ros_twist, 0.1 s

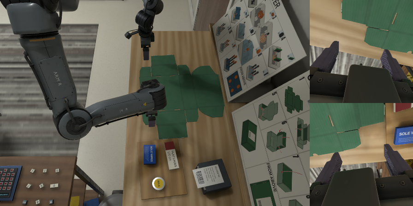R 317 -247 902, 0 0 -100, 8 -100 0, 94. L 289 147 902, 0 0 -100, 7 -100 0, 94. Base. Camera 316 -733 1831, 2 51 -86, 100 -1 1

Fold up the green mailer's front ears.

right_twist: {linear: {x: -0.002, y: -0.007, z: -0.077}, angular: {x: 0.00, y: 0.00, z: 0.00}}
right_gripper: {position: 0.063}
left_twist: {linear: {x: 0.002, y: 0.010, z: -0.077}, angular: {x: 0.00, y: 0.00, z: 0.00}}
left_gripper: {position: 0.063}
cmd_vel: {linear: {x: 0.000, y: 0.000}, angular: {z: 0.00}}
